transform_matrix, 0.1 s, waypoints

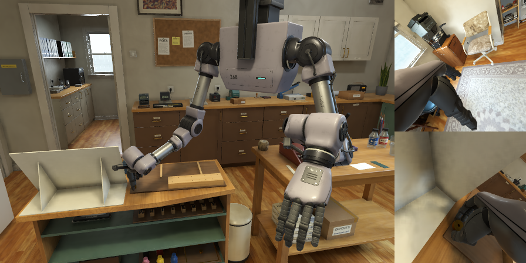R 375 -440 877, 0 0 -100, -56 -83 0, 32, tips 15 24 125, 23 70 126, 5 71 125, -11 40 66, -27 38 59. L 488 351 1126, 0 0 -100, -100 0 0, 96, tips 15 12 123, 26 -105 124, 5 -106 125, -16 -106 122, -40 -102 103. Base. Camera 961 469 1478, -73 -61 -30, -64 77 -1
right matrix: 0.831 -0.557 0.000 0.375 -0.557 -0.831 -0.001 -0.440 0.001 0.001 -1.000 0.877; gripper: 0.032; thumb: 0.015 0.024 0.125; index: 0.023 0.070 0.126; middle: 0.005 0.071 0.125; ring: -0.011 0.040 0.066; little: -0.027 0.038 0.059
left matrix: 0.001 -1.000 0.002 0.488 -1.000 -0.001 -0.001 0.351 0.001 -0.002 -1.000 1.126; gripper: 0.096; thumb: 0.015 0.012 0.123; index: 0.026 -0.105 0.124; middle: 0.005 -0.106 0.125; ring: -0.016 -0.106 0.122; little: -0.040 -0.102 0.103
base: 0.000 0.000 0.000

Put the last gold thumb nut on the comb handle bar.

right matrix: 0.831 -0.557 0.002 0.375 -0.557 -0.831 -0.001 -0.440 0.003 0.000 -1.000 0.873; gripper: 0.027; thumb: 0.015 0.026 0.125; index: 0.022 0.067 0.126; middle: 0.005 0.068 0.125; ring: -0.011 0.041 0.066; little: -0.027 0.038 0.058
left matrix: 0.001 -1.000 0.002 0.488 -1.000 -0.001 -0.001 0.350 0.001 -0.002 -1.000 1.125
